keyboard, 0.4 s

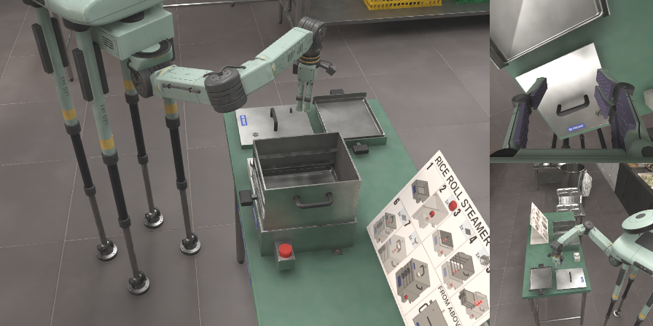R 185 993 1455, 0 100 0, -30 0 -96, 70. Base. Camera 1125, -1 65 76, 100 1 0

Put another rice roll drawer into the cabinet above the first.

> d61 f13 w77 q11
